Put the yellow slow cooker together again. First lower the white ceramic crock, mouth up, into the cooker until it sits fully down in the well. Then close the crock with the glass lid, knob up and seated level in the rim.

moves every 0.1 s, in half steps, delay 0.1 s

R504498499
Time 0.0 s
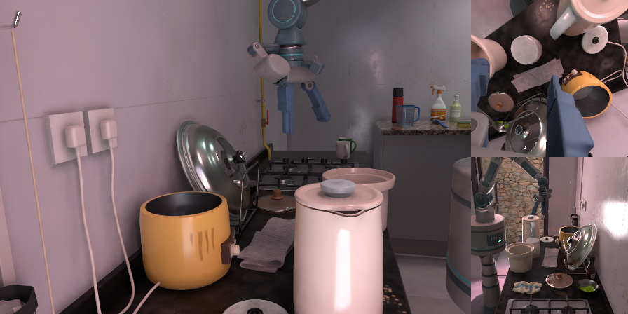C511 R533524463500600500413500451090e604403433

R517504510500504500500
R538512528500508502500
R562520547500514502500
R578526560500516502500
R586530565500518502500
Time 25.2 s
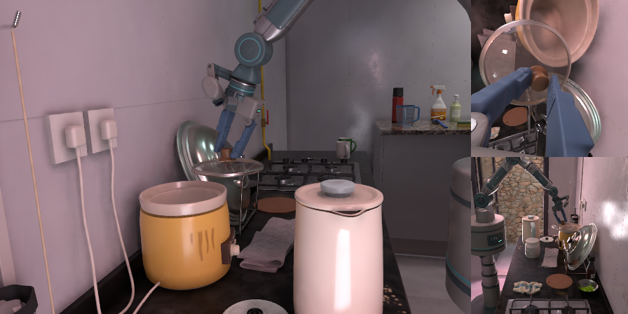C511 R487537479465592518418460542032e581419440

R412504435
R418502440
R434502450498498500500
R451500463
R475496478
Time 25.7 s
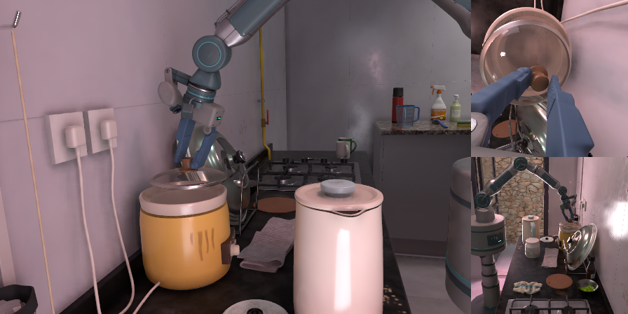C511 R467539465465592517417461541032e569429435

R493494491500500502500
R504494499
hold
hold
hold
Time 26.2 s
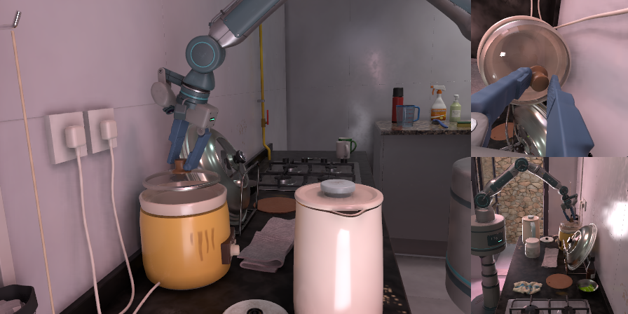C511 R465539464465592517418461541032e568429434

R504512499
R504528501
R504536501
R502530500502500500500
R504526499
R505524497
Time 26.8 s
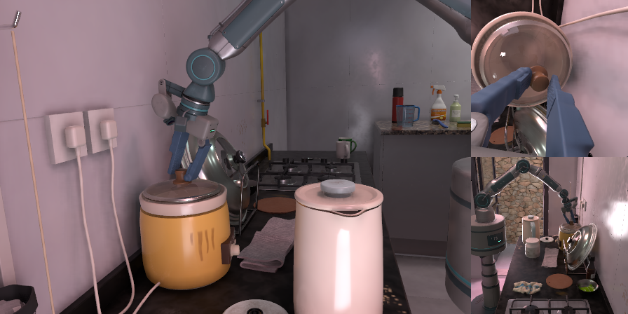C511 R465547465465592518418461541032e565433435

R504512499
hold
hold
R502500500500500502510
R502498500500500502508
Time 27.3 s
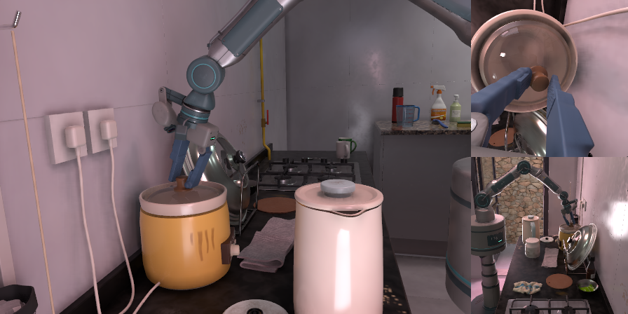C511 R465549464465592517418461541033e564434435

hold
hold
R502494498500500500506
R502492498
R500490500
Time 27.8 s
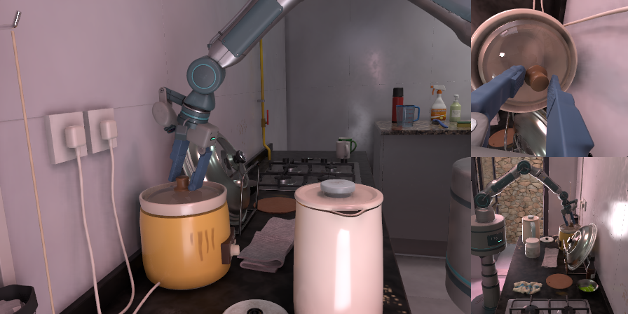C511 R465549465465592517418461541046e564434435

R500490502
R504480499
R515460494
R528440488500500502508
R544432486
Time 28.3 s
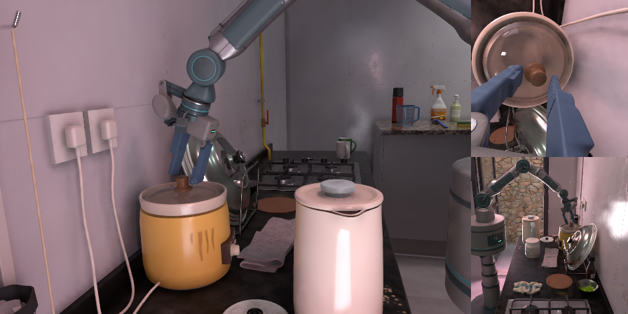C511 R467542464465592517418461541046e568429434

R559436484500500500523
R571440482
R576442481500500498519
R576444481
R569452484500500498509
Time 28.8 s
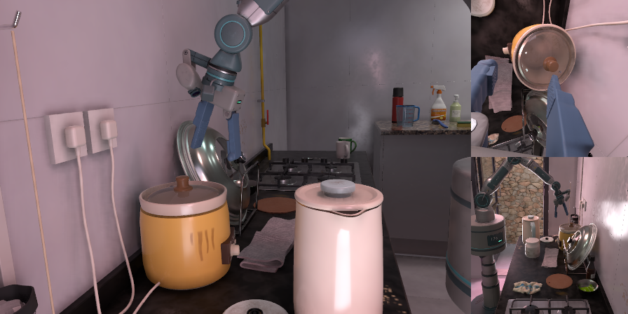C511 R484527459464592517418460541082e584414430

R559460486
R540472490
R521486495
hold
hold
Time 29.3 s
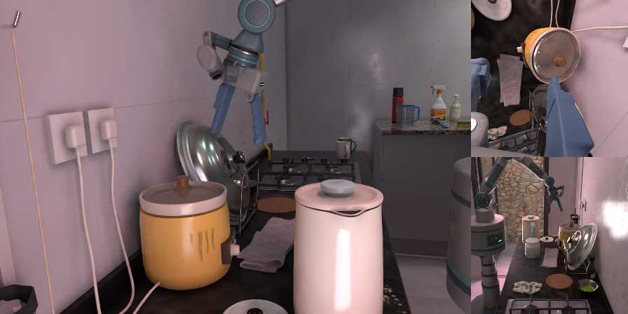C511 R492522457465592517418461541090e592409428

hold
hold
hold
hold
hold
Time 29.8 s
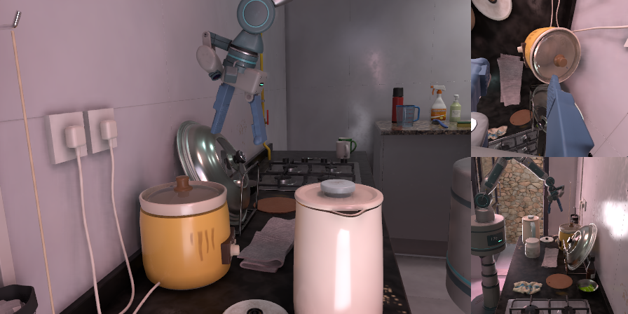C511 R492522457465592517418461541090e592409428

hold
hold
hold
hold
hold
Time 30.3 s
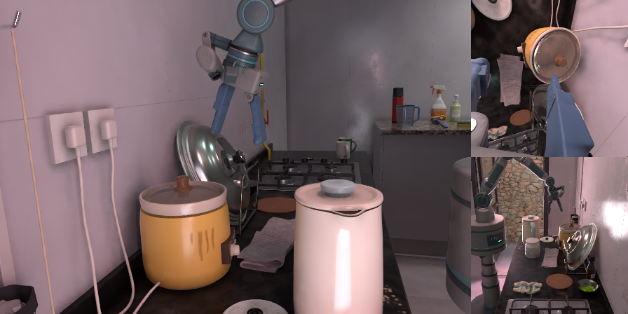C511 R492522457465592517418461541090e592409428

done
